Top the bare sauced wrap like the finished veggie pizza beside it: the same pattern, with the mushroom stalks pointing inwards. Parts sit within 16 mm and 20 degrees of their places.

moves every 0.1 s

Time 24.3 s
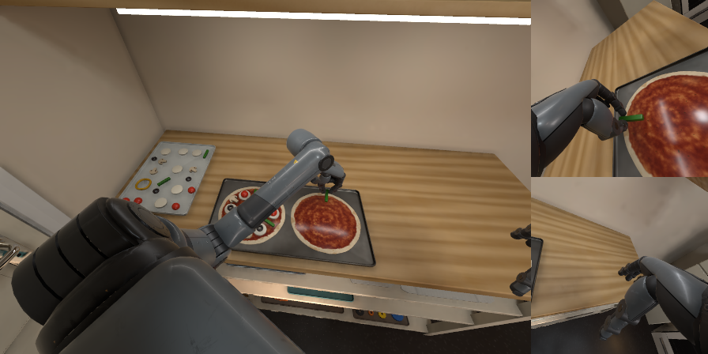C548 R611586281500600501571500570096t517487622i529606623m506607625r482607621e616550177 L550632356500600500402500478000t517465623i524442624m506456566r487458559e465616299 E538548

hold
L500501500
L498508499
L496514498e497504491
L497514498
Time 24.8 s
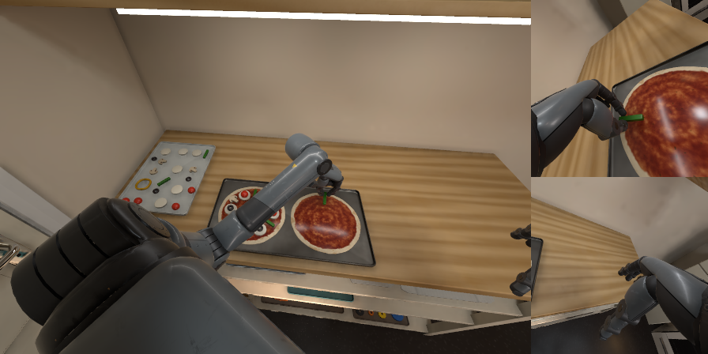C548 R611586281500600501571500570096t517487622i529606623m506607625r482607621e616550177 L549636356500600500402500478000t517465623i524442624m506456566r487458559e464617297 E538548

L499512499
L500508500
L501505500
L500503500
hold
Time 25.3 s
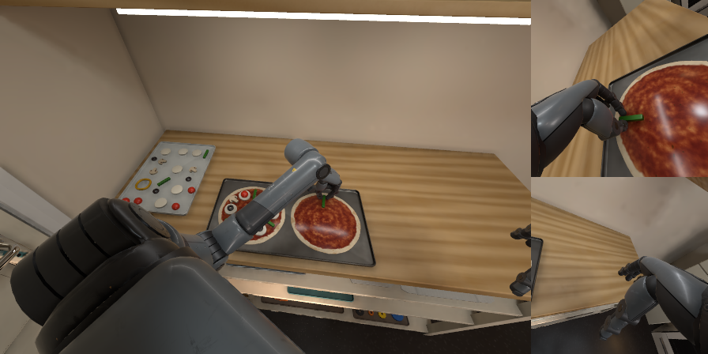C548 R611586281500600501571500570096t517487622i529606623m506607625r482607621e616550177 L549640356500600500402500478000t517465623i524442624m506456566r487458559e463618295 E538548

hold
hold
L500502500
L500503500
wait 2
L500500499
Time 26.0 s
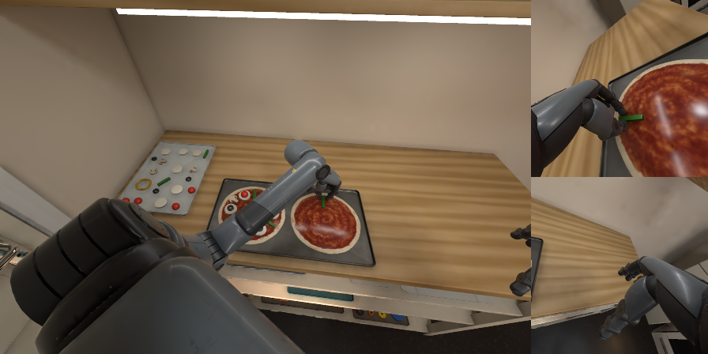C548 R611586281500600501571500570096t517487622i529606623m506607625r482607621e616550177 L549640356500600500402500478000t517465623i524442624m506456566r487458559e463618295 E538548

hold
L500500500
Lt500499500i500501500
L500499500t500501500i500499500
L500498500t500502500i500499500
